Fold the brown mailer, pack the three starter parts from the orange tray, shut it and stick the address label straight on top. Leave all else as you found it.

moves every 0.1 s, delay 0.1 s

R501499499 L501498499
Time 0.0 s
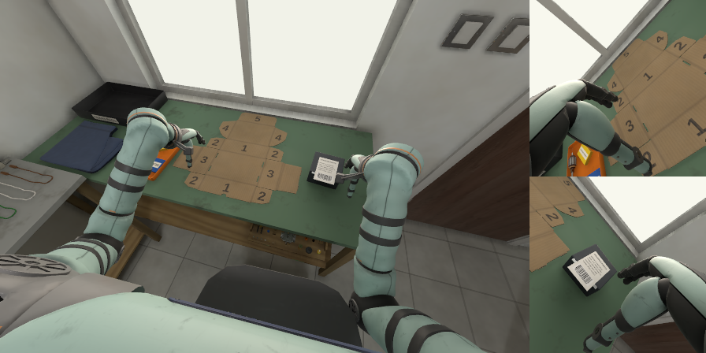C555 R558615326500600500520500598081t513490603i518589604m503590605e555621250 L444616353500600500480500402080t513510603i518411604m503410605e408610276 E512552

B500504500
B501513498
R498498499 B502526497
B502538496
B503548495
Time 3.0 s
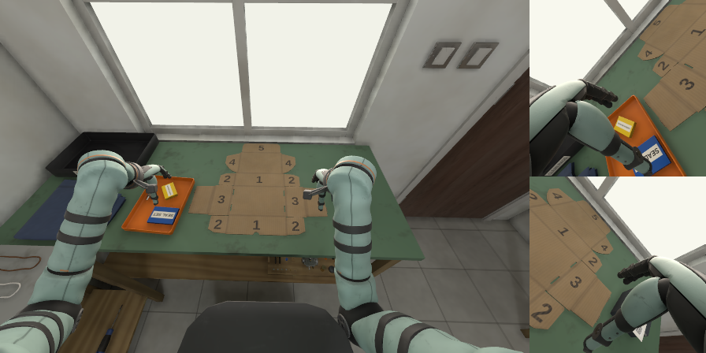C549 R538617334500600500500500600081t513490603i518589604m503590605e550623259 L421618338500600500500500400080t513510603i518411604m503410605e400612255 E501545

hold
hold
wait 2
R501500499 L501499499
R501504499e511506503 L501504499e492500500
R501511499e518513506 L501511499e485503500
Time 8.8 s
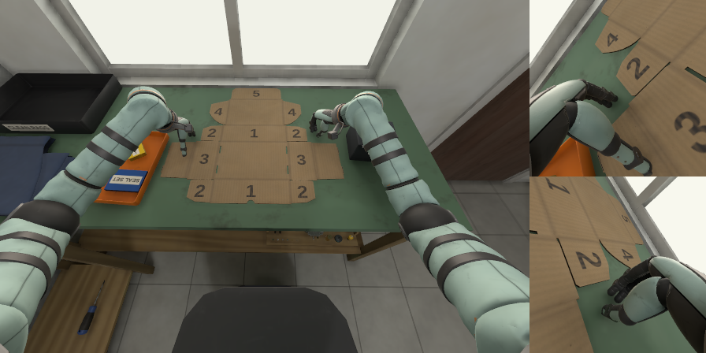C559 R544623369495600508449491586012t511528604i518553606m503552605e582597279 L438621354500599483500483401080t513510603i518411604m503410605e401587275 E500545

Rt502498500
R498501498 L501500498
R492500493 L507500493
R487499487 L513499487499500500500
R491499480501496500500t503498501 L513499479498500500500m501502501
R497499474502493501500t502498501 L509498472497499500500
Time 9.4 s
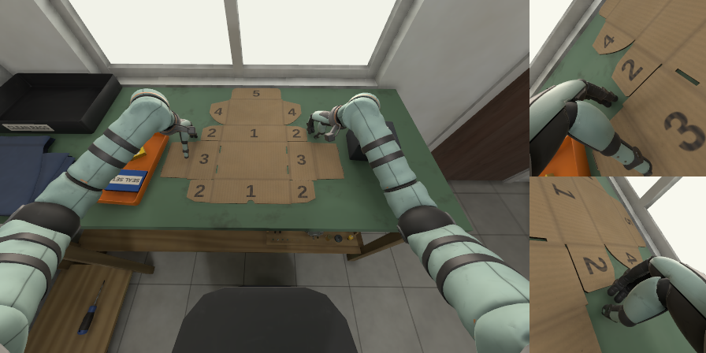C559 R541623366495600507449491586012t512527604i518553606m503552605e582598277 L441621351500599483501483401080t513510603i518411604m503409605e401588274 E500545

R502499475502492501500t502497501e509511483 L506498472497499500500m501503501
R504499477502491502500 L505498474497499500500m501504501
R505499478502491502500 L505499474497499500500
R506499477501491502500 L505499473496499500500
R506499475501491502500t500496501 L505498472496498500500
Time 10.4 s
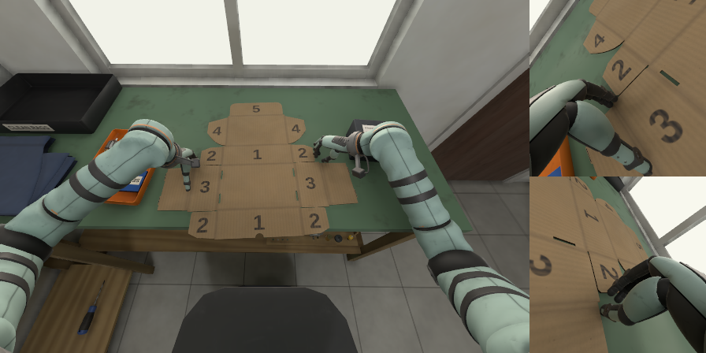C559 R545622339486598512425481563013t513527605i518552606m503552605e598606256 L448620320501597474506474403080t513510603i518411604m504411606e390588263 E500545

R506500475501491502500e508503483 L505499471497499500500m499501500e496500494
R506500477501491502500e509501484 L505498473496499500500e496498496
R505499478501491502500e509500486 L505498475496498500500
R505499479501491502500e508500487 L504498477
R505500482501491502500t501497501 L504498480497499499500m500500501
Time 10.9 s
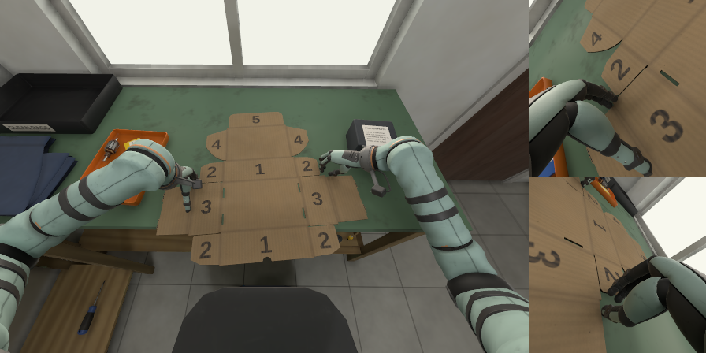C559 R547622326480597512416477548014t512526604i518552606m503552605e604607247 L451619305502595470509470405080t513510603i518411604m503411605e388587260 E500545

R504500485501492503500 L504498483
R503500491500495502500 L502499490498500500500m500499500
hold
R500500499t502496501
Rt502496501
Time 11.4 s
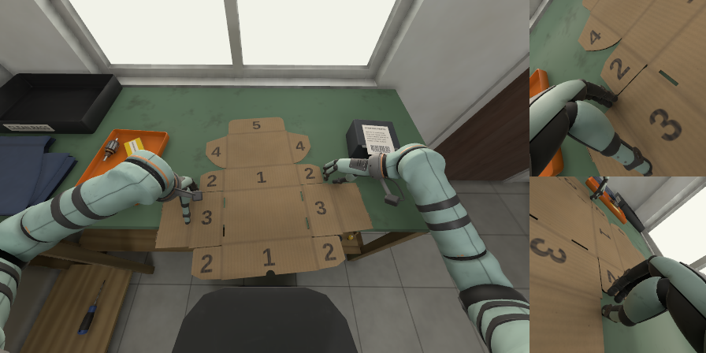C559 R549622322476596511412474540013t512527604i518552606m503552605e605606245 L452619299503595468509468406080t513510603i518411604m503410605e387586260 E500545

R499498499500499500500 L500498500500499499500m501501500
R497488497500497502500 L498490508502499493500
R493478493501494504500 L496482517504499486500i500499500
R480482483501491505500t500501500 L495482522505499484500e497510483
R467491473501489506500t499503500 L494486524506499483500m499500500e501515483
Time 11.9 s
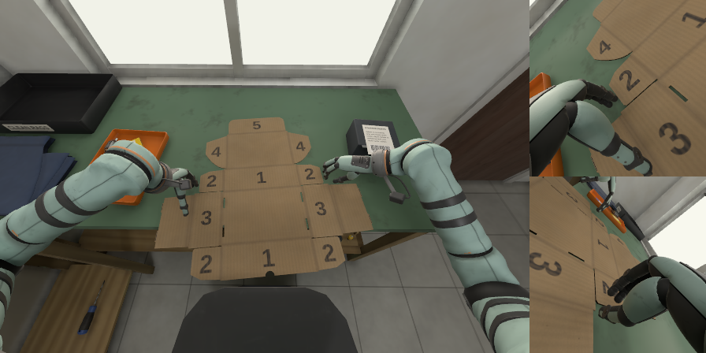C559 R544616318471595509410469532016t514524605i518552606m503552605e606605246 L451614306519594472505471404080t513510603i518410604m504410605e385588255 E500545

R461495469501489507500 L493491526506499483500i500501500e504518483
R459496468501489507500 L492496528506498484500e508520485
R460497468501489507500 L491498528506498484500e511520488
R461497467501488508500 L491499528506499484500e513520491
R461497468501488507500 L492499528506498484500
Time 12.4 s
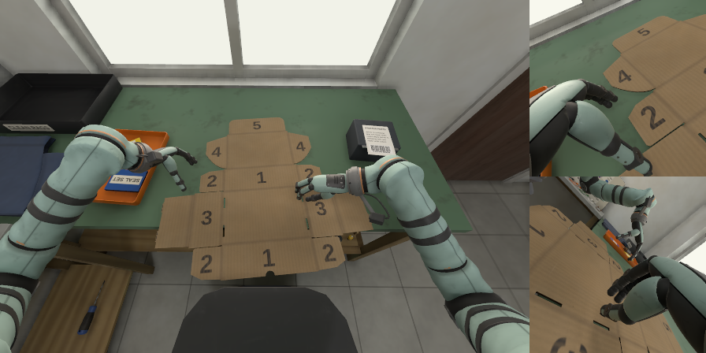C559 R522615300457590504410457512013t513526605i518552606m503552605e599612242 L448611322549586483500481402080t513510603i518411604m503410605e389597248 E500545

R460497468501489507500e477514495 L493499528506498483500
R460497468501489507500e475514494 L493499529507498483500
R463497470501489507500e477511496 L493499529507498484500
R478497481 L493499529506499484500
R494498493500498502500 L494499528506499484500
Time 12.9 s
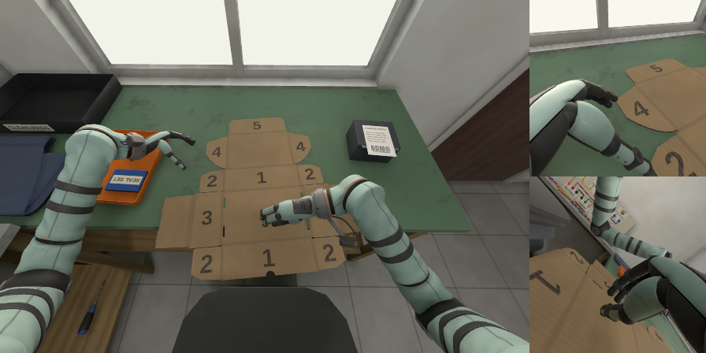C559 R503614285448585497415447495013t513526605i518552606m503552605e588618239 L444611339574567493498492400080t513510603i518411604m503410605e398605250 E500545

L494499528506498484500
R501499500500500500500 L495500529505498484500
L495499529506499483500
L495499526506499485500
L498499516503499491500
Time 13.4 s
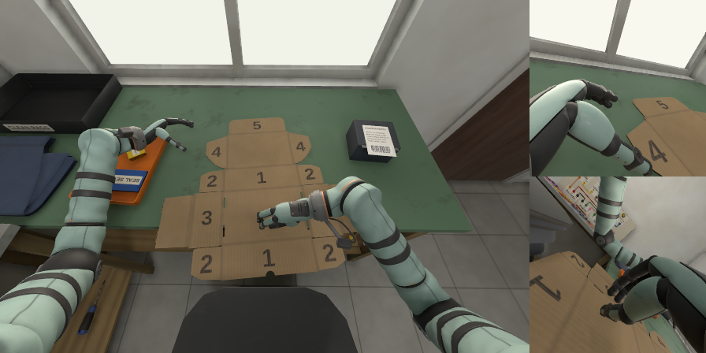C559 R502614284447585497415447494013t513526605i518552606m503552605e588618239 L440610354590544501499503400080t513510603i518411604m503410605e406606257 E500545

L501498504501499497500
hold
hold
hold
L501499500
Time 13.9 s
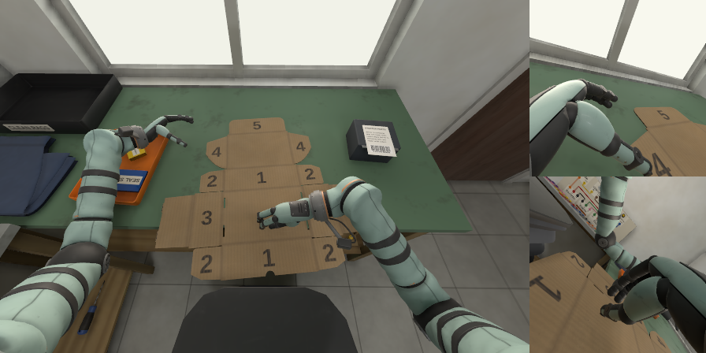C559 R502614284447585497415447494013t513526605i518552606m503552605e588618239 L440610356592539502501504400080t513510603i518411604m503410605e408606260 E500545

hold
R501498499
hold
hold
hold
B496500500
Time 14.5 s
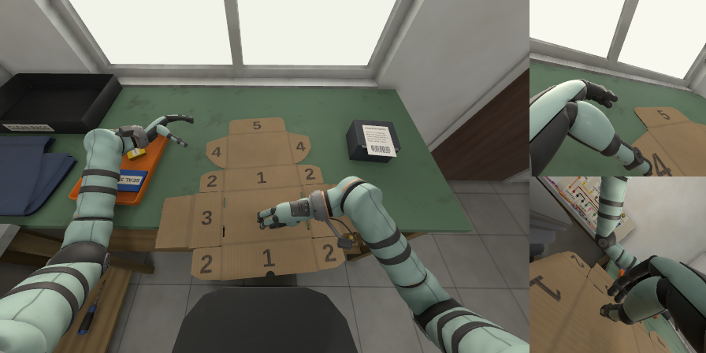C559 R503613284447585497415447495013t513526605i518552606m503552605e588618239 L440610356592539502501504400080t513510603i518411604m503410605e408606260 E500545

B484499498
B473498497
B470498497
B479499498
hold
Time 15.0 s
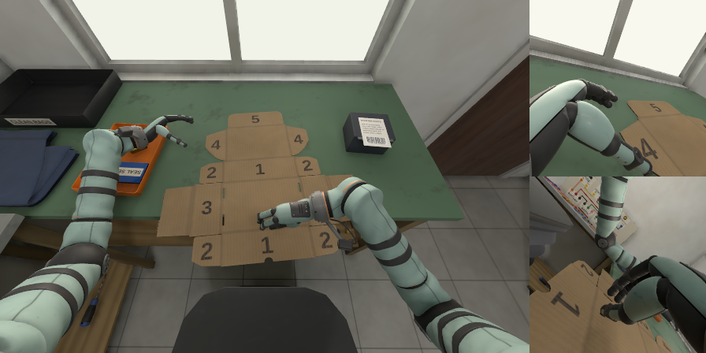C558 R502613284447585497415447494013t513526605i518552606m503552605e588618240 L440609356592539503501505400080t513510603i518411604m503410605e408606261 E500545

R499502507
hold
hold
hold
hold
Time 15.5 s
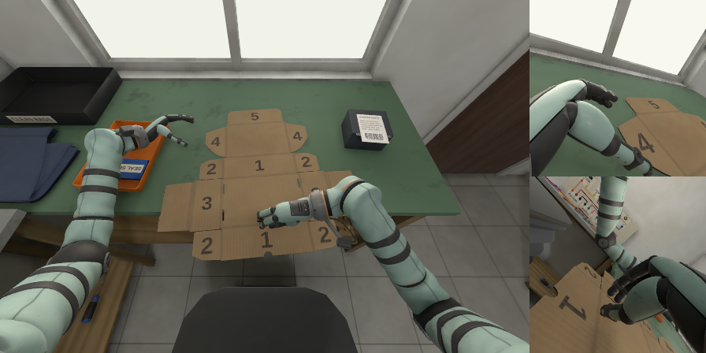C559 R502613284447585496415447495013t513526605i518552606m503552605e588618238 L440610356592539502501504400080t513510603i518411604m503410605e408606259 E500545

hold
hold
hold
hold
Le495497500
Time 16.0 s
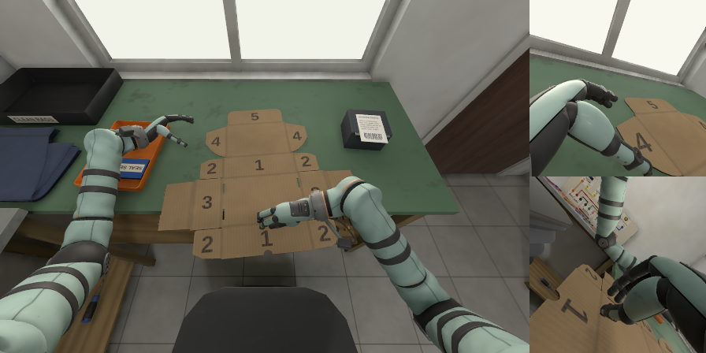C559 R502613284447585496415447495013t513526605i518552606m503552605e588618239 L440610356592539502501504400080t513510603i518411604m503410605e408606260 E500545

Le484491499
Le476485499
Le475482500
L500498499e477481501
Le484484502
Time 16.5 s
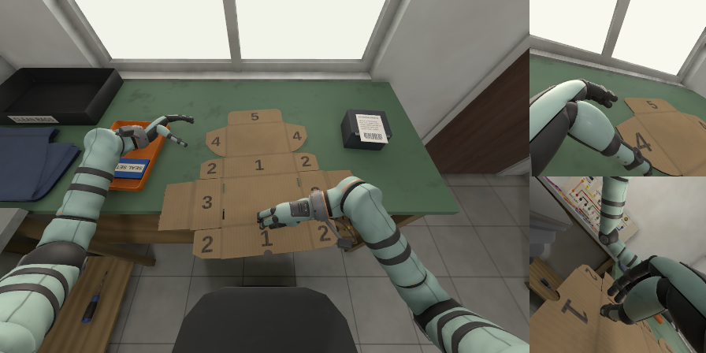C559 R502613284447585496415447495013t513526605i518552606m503552605e588618239 L440610356592539502501504400080t513510603i518411604m503410605e397598259 E500545

hold
hold
hold
R500509492 L501501498
R500518486 L501503498
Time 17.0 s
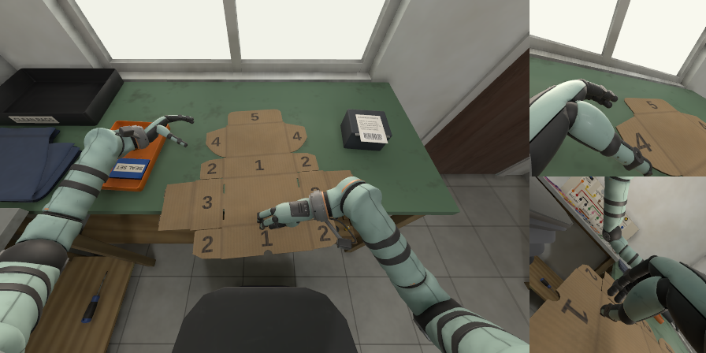C559 R502614284447585497415447494013t513526605i518552606m503552605e588619237 L440610356592539502501504400080t513510603i518411604m503410605e395597259 E500545

R501517489 L501503497
R501513496 L501502497
R501511499500499500500 L501503498
R501511500 L501503499
R500511500t500499500 L501503498
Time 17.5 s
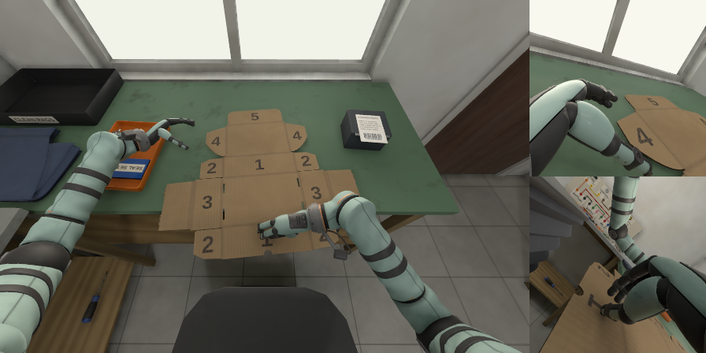C559 R503623281447585496416447494012t513527605i518552606m503552605e587620231 L440613356592539502501504400080t513510603i518411604m503410605e396598258 E500545

R500510499t500499500e494503494 L502503498
R500506498t500498499 L511503499
L521503500
L526503502
L527503502
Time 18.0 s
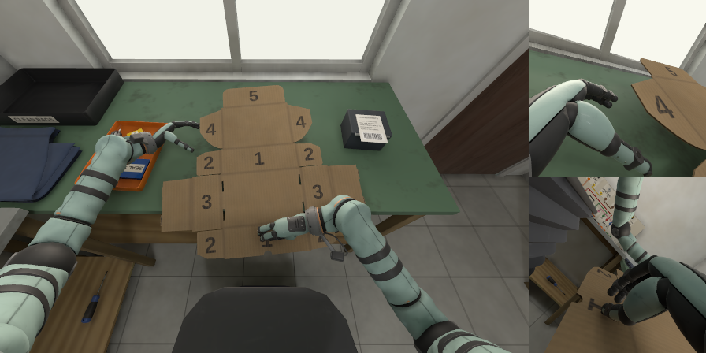C559 R502627281447585496415447494012t513528604i518552606m503552605e586620229 L445616356592539502501504400080t513510603i518411604m503410605e398600259 E500545

Rt499497501 L526503501
L524503501
Rt499496501 L514501501
hold
L501499499
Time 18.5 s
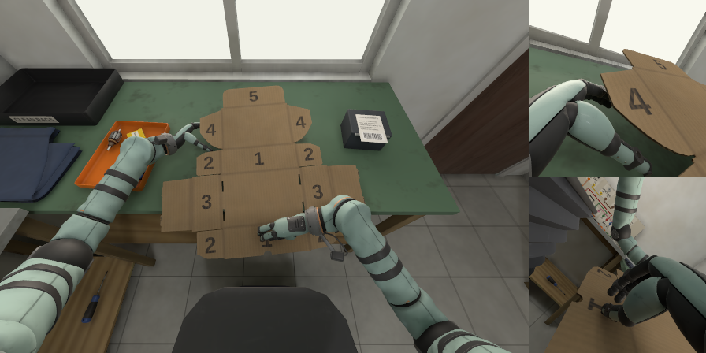C559 R502627280447585496415447494012t513527604i518552606m503552605e585620229 L457618357592539502501504400080t513510603i518411604m503410605e403602261 E500545

Rt499496501
L500498499
hold
L500497499
hold
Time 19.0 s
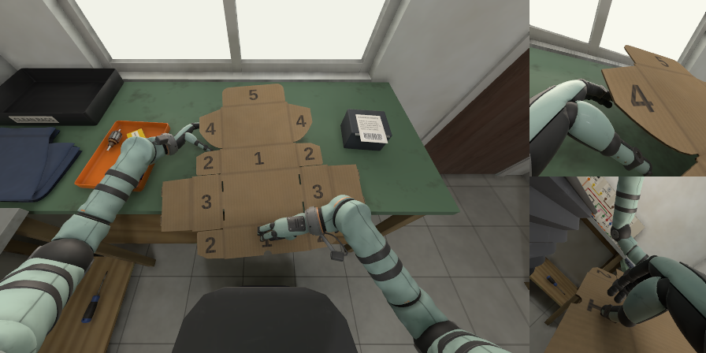C559 R502627280447585496415447494014t513526604i518552606m503552605e585620229 L457618357592539502501504400080t513510603i518411604m503410605e403602261 E500545

hold
Rt499498501
hold
hold
R500486500
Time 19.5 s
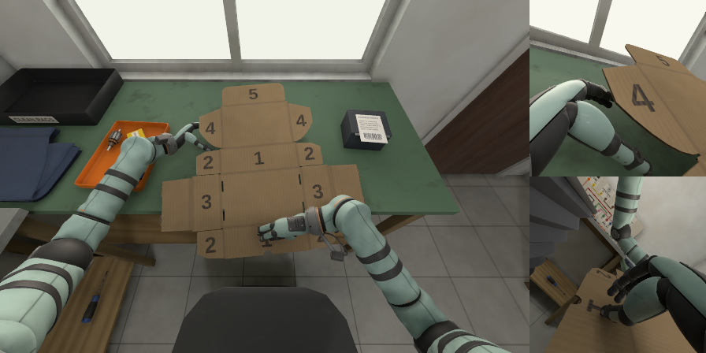C559 R502627281447585496415447494014t513526605i518552606m503552605e585620229 L457618357592539502501504400080t513510603i518411604m503410605e403602261 E500545

R500474501501501500500
R500475504505502499500t500501500
R499482509509503498500
R498489514513504496500e491503506
R497494517516506496500e487505502
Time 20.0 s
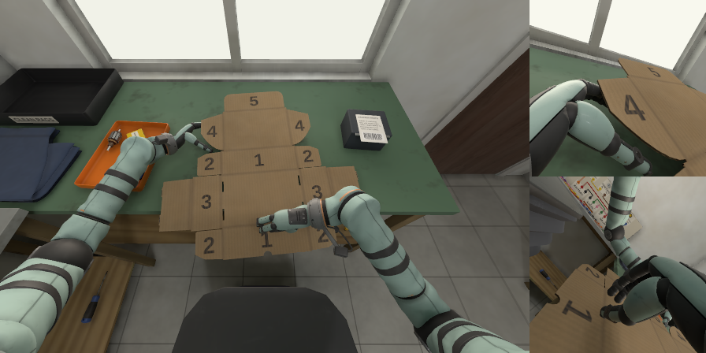C559 R502617285450586509413451491014t512525605i518552606m503552605e585620235 L457618357592539502501504400080t513510603i518411604m503410605e402602261 E500545

R497496517517506496500e488504500
R498496517517506495500e487504499
R498495518517506495500
R498496518517506495500
R497496518518507496500 Li500501500
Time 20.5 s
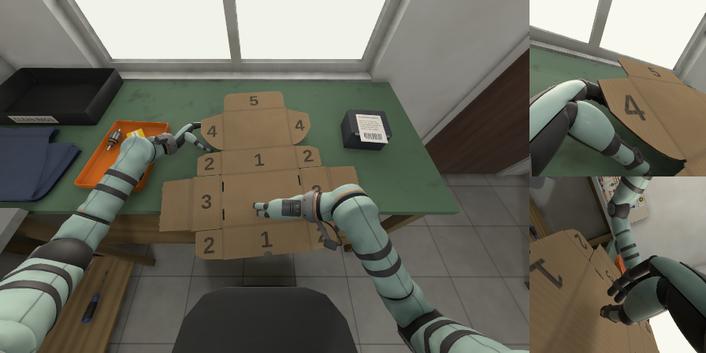C559 R500615297461582542408462487014t512526605i518552606m503552605e578622234 L457618357592539502501504400080t513510603i518411604m503410605e402602261 E500545

R497497517517506496500 L501498499501500500500i500502500
R498500514514505496500 L503498498505500500500i500503501
R499505511510504497500e496501496 L505499498508500501500i500503501
R500512506506502499500e506499498 L506500498509500501500i500504501
R500516503e508499497 L506500499509499501500i500505501
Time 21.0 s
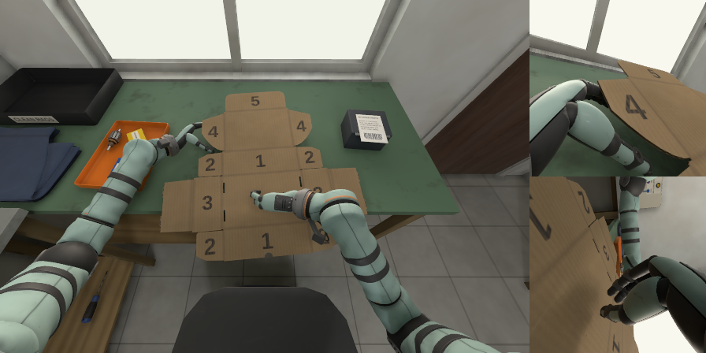C559 R500616305469572562405471487014t512526605i518552606m503552605e574623232 L458618357592539506501513401080t513510603i517414605m503410605e404604260 E500545

R500518501 Li500502501
R501517501 L501498499502500501500i501499500
R501511501t503500500 Li501499500
Rt506498500 Li501501500
Rt508497501
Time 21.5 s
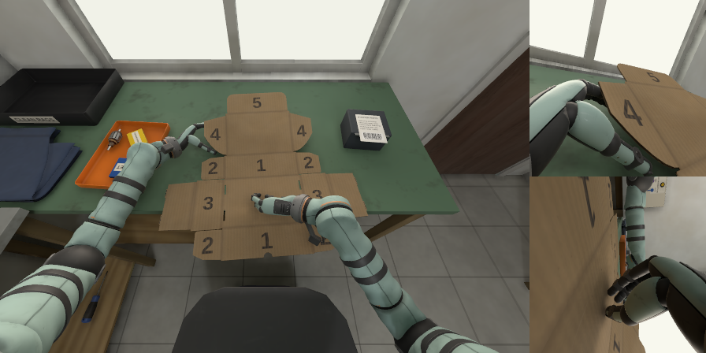C559 R499623306469571563405470487011t507529604i517553606m503552605e577623230 L459618357591540509501519402080t513510603i518417605m503410605e407606259 E500545

Rt509496501
Rt510496501i500499499 Li500501500
Rt511496501 L501498499500500500500i500501500
R500504500t512495502 L505498499500501499500i500502500
Rt513495502i501498500 L513499499500502499500
Rt515494502 L520499499500502498500i500502501
R500504500t516494502 L522499500500502497500i500502501
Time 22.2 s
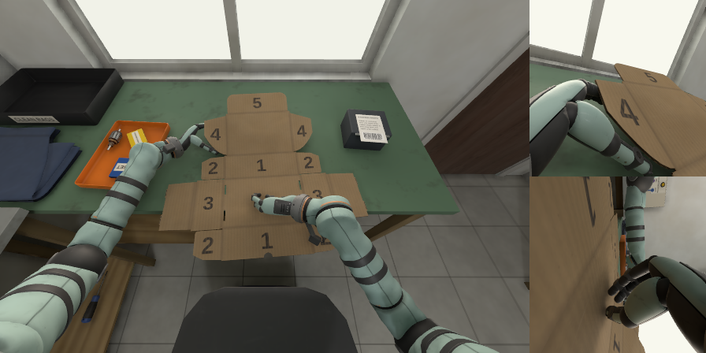C559 R500623306469571564405470487011t507529603i517553605m503552605e577623230 L462619357592539507500519402080t513511603i518420606m503410605e408607260 E500545

Rt517494502 L521498500498502496500
Rt517494502 L518497499496502496500i500502500
Rt518494502 L514495498493503496500t503500500
Rt519494501 L510493497489505496500t505500500i500493499
Rt520495501i499501500 L508489494489507495500t507501500i500491499
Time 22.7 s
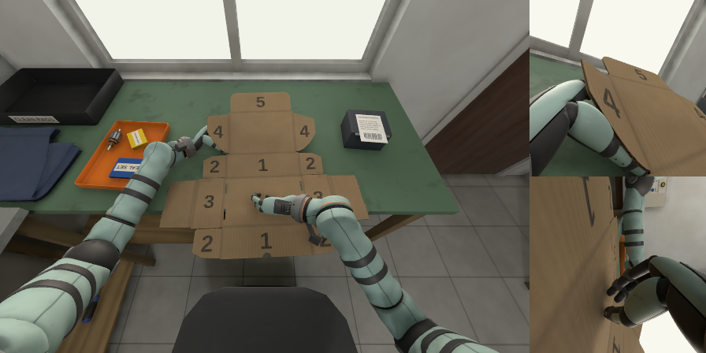C559 R500623306469571564405471487012t508527604i518551605m503552605e577623230 L471618357595532501496513401080t508510603i517422606m503410605e413607262 E500545

Rt521495501 L508484489493509494500t509502500i500491498
Rt522495501 L509481485497512496500t510503500
R499506500498500500500t523495500 L509482482499514498500t510504500i500497499
Rt523495500 L509483480499514500500t509505499
Rt524495500 L508485478499513501500t508505498
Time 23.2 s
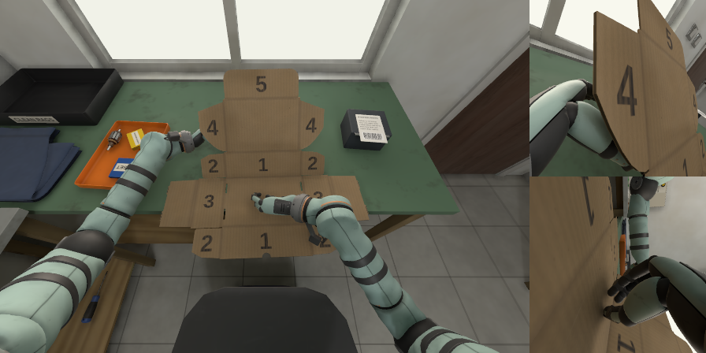C559 R499623306470571564405471487013t509527604i517552605m503552605e577623230 L476610349594524476474504403080t512508604i518413605m503410605e409603267 E500545

L506488476500510501500
Rt523494500 L504491474501505502500t507504499
Rt524494500 L502495472502500505500t508504499
L499498472503494508500e474498475
Rt523493500 L497502473504489510500
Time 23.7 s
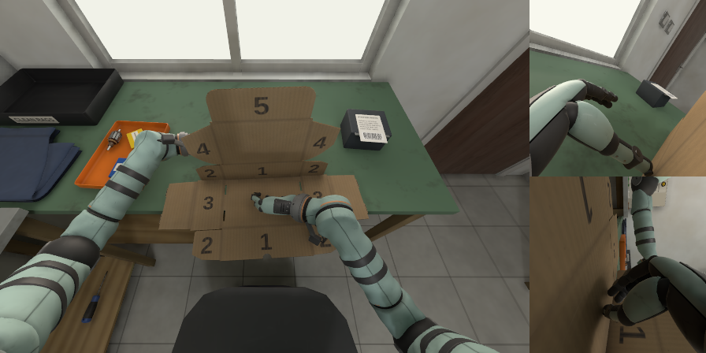C559 R499622306470571564405471487012t511528604i517552605m503552605e576623230 L478606336590529466464504407080t515510603i518411604m503410605e404603262 E500545

Rt522493500 L497505475504488510500t501503498
L498507478503489508500t499503499
Rt521493501 L499509480502491506500t500503499
L499508485502494504500t500503499
L500504493t499504498
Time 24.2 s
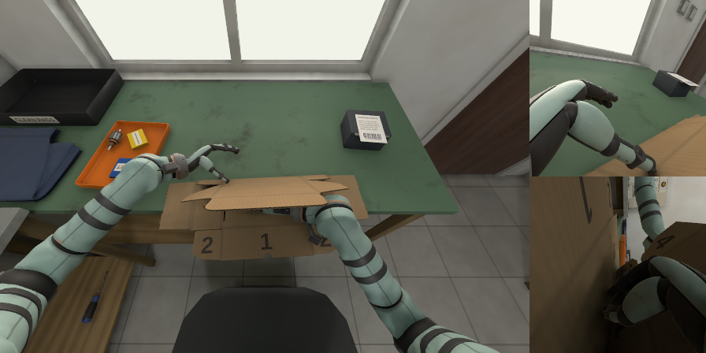C558 R499623306470571564405471487012t511527604i517552605m503552605e577623231 L477610324588545487483505402080t517510603i518411604m503410605e392601248 E500545

Rt520493501 Lt497505498
Lt496507497
L502497505499502498500
Rt519493501 L502491515498507495500t496508497
Rt519492501 L502489524497511492500t496507497
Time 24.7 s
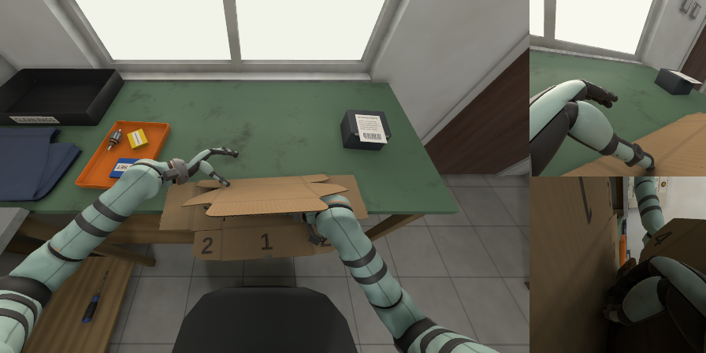C558 R499623306470571564405471487012t511528604i517552605m503552605e577623231 L477610324588545487483506402080t516509604i518411604m503410605e391601247 E500545

Rt518492501 L503491528496512491500t496505497
L502494529496512490500t497503498
L501497530496509490500t496500499
Rt517492502 L499500531497503492500t500497502
L496505530498496496500t500496502
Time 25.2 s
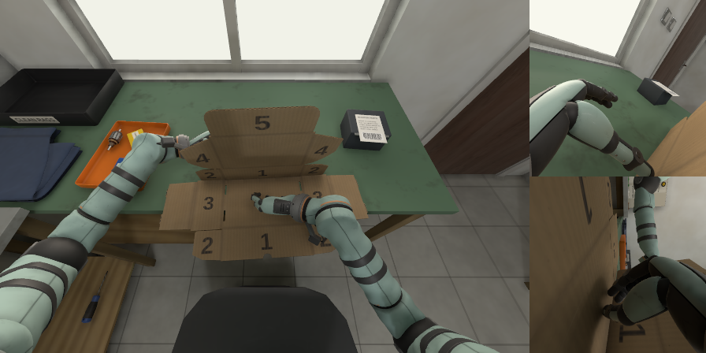C558 R499623306470571564405471487012t511528604i517552605m503552605e576623231 L478606339590526465463503407080t513516600i518411604m503410605e405600266 E500545

Rt517491502 L496506522499494499500t500496502
L498503510
Rt516491501 L499500502t500498501
hold
Rt516491501 L500499500500499500500
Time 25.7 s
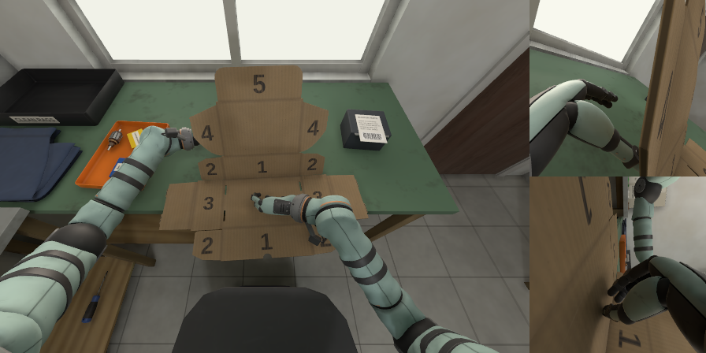C558 R499623306470571564405471487012t510528604i517552605m503552605e576623231 L476608347592524470468503405080t513511603i518411604m503410605e407600269 E500545

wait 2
Rt516490502
L500500500
hold
L500500501
Rt515490502
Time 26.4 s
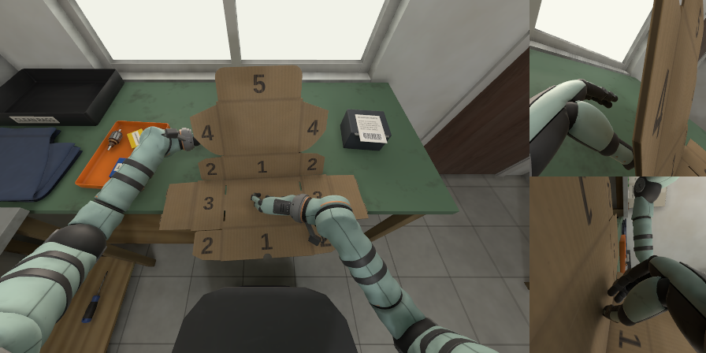C558 R499623306470571564405471487012t510527604i517552605m503552605e576623231 L476608347592524470469503405080t513510603i518411604m503410605e408600269 E500545

hold
hold
L479499499501497501500
Rt515490501 L458499498501494502500
L452498496501492503500
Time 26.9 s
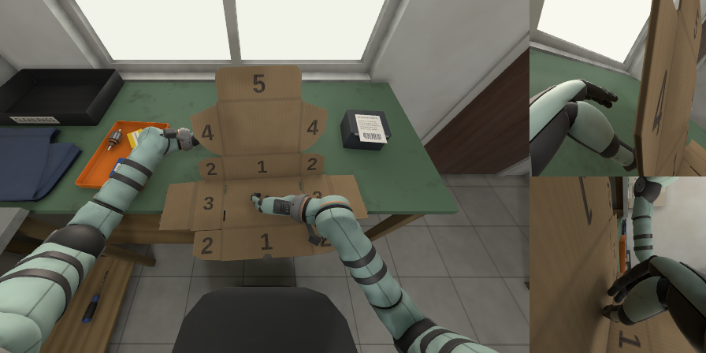C558 R499623306470571564405471487012t510528604i517552605m503552605e576623231 L470608347593525473472503404080t513510603i518411604m503410605e403600265 E500545

L454498494501491504500
L460496492501488505500
R500506501498500500500 L465494489501484506500t500493501i500503501m500503500
R500501502492500497500 L467494487501483507500t500488501i500508501m500509500
R499495502486501493500t515490502 L468494487501483507500t500485501i500511501m500512500
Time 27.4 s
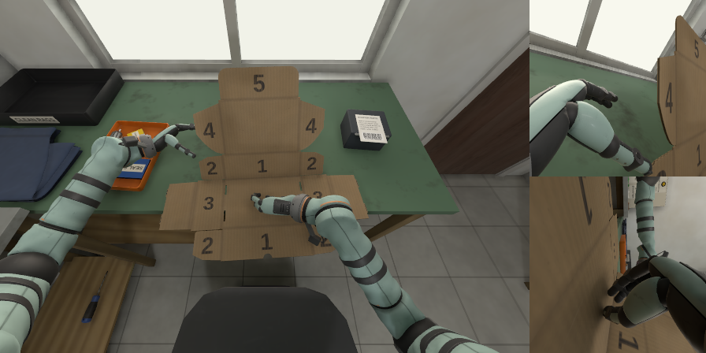C558 R499623306470571563405471487013t510527603i517552605m503552605e577623231 L449607344594534494492504400080t513509604i518411604m503411605e390597252 E500545

R499490502484501491500 L472495486502485507500t500487500i500512500m500512500
R501488501483501491500 L479495484504488507500t500488500i500511500m500512500
R503489503484501492500t506496501e495490538 L488496482508496508500t500487500i500511500m500512500
R504491506485502492500t493505500 L495498481512505508500t500485500i500512500m500512500
R505495509485502491500t490508499 L499500481514509509500t500487500i500511500m500512500
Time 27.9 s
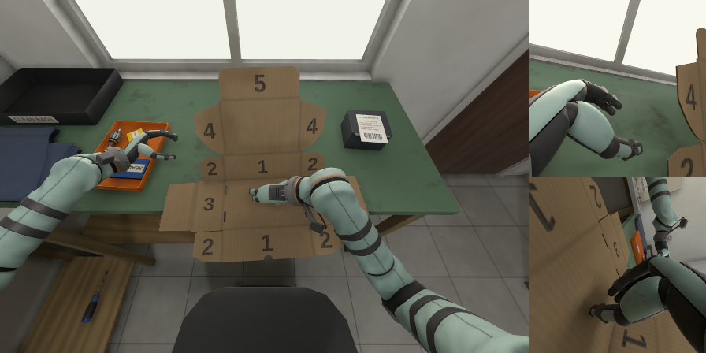C559 R500618307485591539401485496022t524517606i517552605m503552605e574618253 L435605335586547518513514402044t513487605i517430606m503430605e379591233 E500545

R507497511484501491500t490508499 L501501481514509509500t500489500i500512500m500512500
R507498512484501491500 L503502480514509509500t500497500i500512500m500512500
R507499511486501491500 L503501480514509509500t500497500i500506500m500505500
R506502508489501494500 L503501480514509509500t500497500i500505500m500505500
R504507504493501496500e497495507 L503501479514509509500t501492498i500505498m500502499
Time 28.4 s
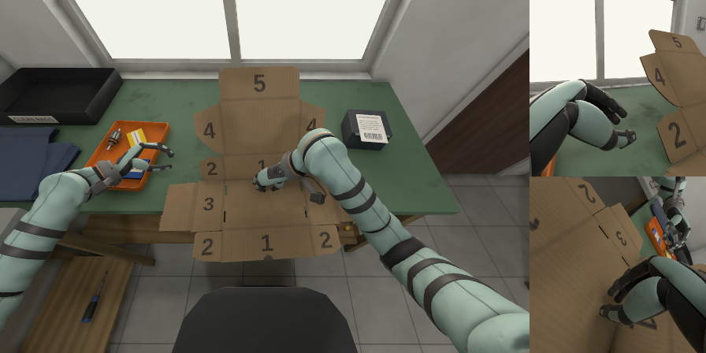C559 R504618312502599512400502500014t513526605i517552605m503552605e575608270 L435607324580557518492541409018t513476605i517446606m503445605e385599223 E500545

R502511501497500498500e495503497 L503501479514509509500t500499500i500502500m500502500
R501513499 L503501480513509509500t499500500
R501509499 L503502480513509509500t499502501
L503502480514509509500
L503502480514509509500
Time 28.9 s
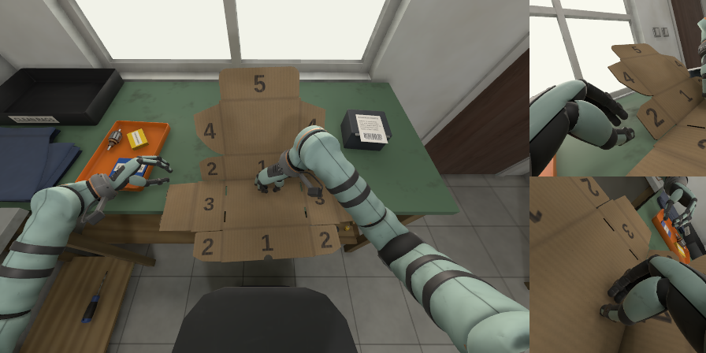C559 R504623313504600507400504500013t513526605i517551605m503552605e574609269 L436608315573565522471558424013t513473604i517448606m503447605e389603217 E500545

Ri501502501 L503501481514509509500
L503501480513509509500
L502502480513509509500
Ri501503502 L503501480514509509500
L503501480514509509500
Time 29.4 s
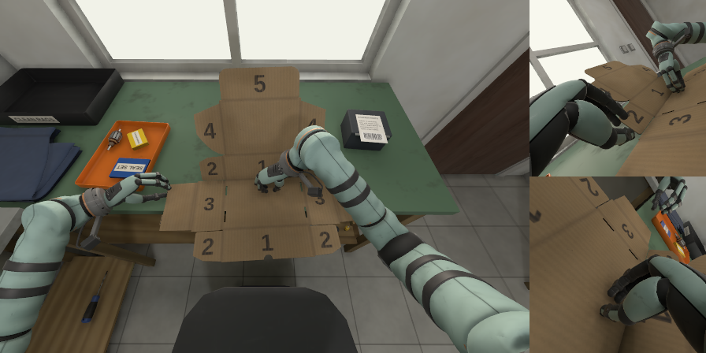C559 R504623313504600507400504500013t513526605i518551605m503552605e574609269 L437610303564571529447569450013t512473605i517448606m503447605e393606208 E500545

L503501480514509509500
Ri501504501 L502502480514509509500
Ri501505501 L502502480513509509500
L503501480513509509500
Ri501505501 L503501480514509509500
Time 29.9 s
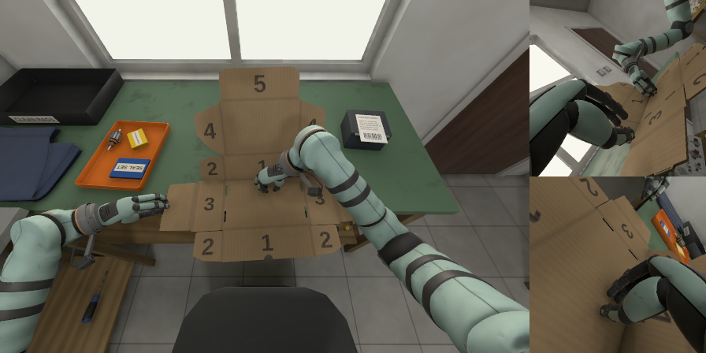C559 R504622314504600507400504500013t513526605i518550605m503552605e574609269 L437612292557573539429567479013t512473605i517448606m503447605e396606201 E500545

L503502480514509509500
Ri501506502 L502502480513509509500
Ri500506502 L502502479513509509500
L505503479514509509500
L508505479514508509500
